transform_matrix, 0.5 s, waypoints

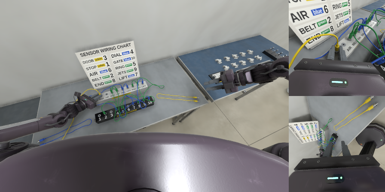R 448 -366 250, 22 65 -73, -54 -54 -64, 28. L 478 334 91, 77 -44 -45, -50 -87 0, 13. Base. Head 0 60. Camera 121 0 708, 49 0 -87, 0 -100 0
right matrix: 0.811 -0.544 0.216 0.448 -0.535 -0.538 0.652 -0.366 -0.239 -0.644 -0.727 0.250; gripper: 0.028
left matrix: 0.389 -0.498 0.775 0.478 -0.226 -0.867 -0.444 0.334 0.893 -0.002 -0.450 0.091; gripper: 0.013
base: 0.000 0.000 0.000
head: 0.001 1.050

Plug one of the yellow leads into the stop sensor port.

right matrix: 0.815 -0.539 0.216 0.447 -0.530 -0.540 0.654 -0.367 -0.236 -0.647 -0.725 0.250
left matrix: 0.395 -0.497 0.773 0.477 -0.230 -0.868 -0.441 0.335 0.890 -0.004 -0.457 0.090; gripper: 0.028
head: -0.001 1.050
